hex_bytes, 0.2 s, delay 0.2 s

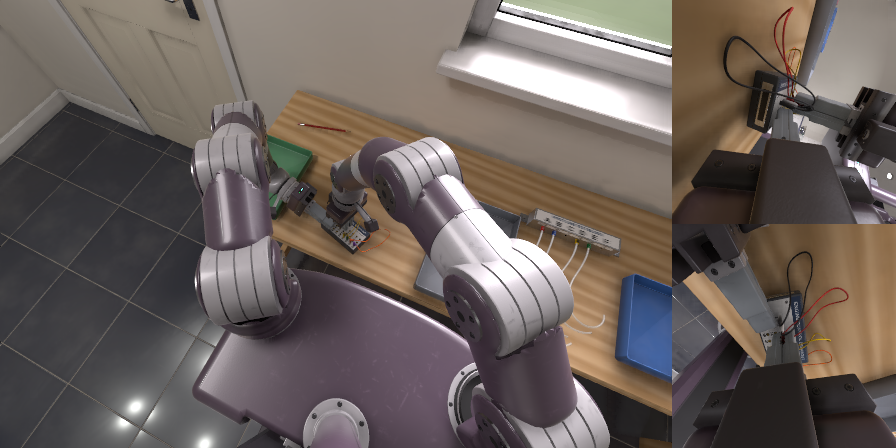R 25 788 383, -1 100 0, 68 0 73, 5. L -16 801 391, 79 31 -54, 27 -95 -14, 0. Camera 844, 0 90 43, 100 0 0

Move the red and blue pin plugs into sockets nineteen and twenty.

80378C803800800800FFF7FE804804800800800FFF
